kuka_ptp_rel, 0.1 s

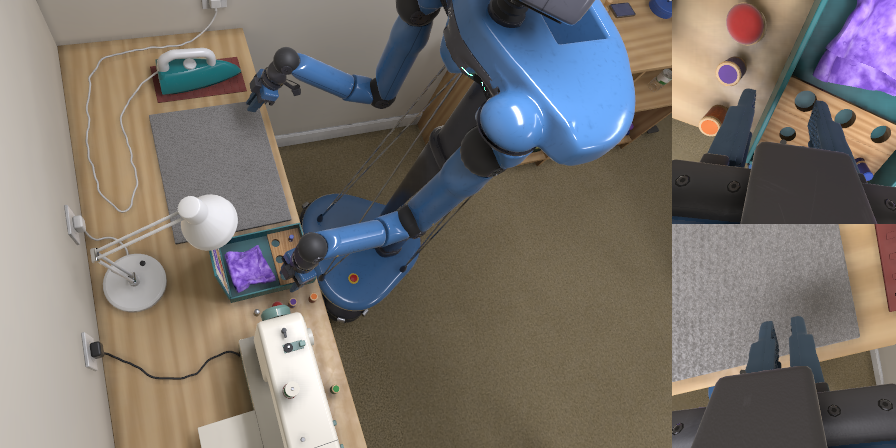R joints 17 -7 120 4 -90 -11, 456 -311 1020, 40 -4 -91, -9 -100 1, 14. L joints 5 3 105 -1 -98 9, 482 259 975, 17 4 -98, 25 -97 0, 49. Torso joints 831. Base. Camera 730 617 2375, -28 -32 -91, -94 29 19

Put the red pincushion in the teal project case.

R: PTP_REL {A1 0.06, A2 -0.22, A3 0.33, A4 0.04, A5 -0.03, A6 -0.05}
L: PTP_REL {A1 1.83, A2 1.47, A3 -1.79, A4 0.34, A5 0.43, A6 -1.75}
L: GRIP(51.6)
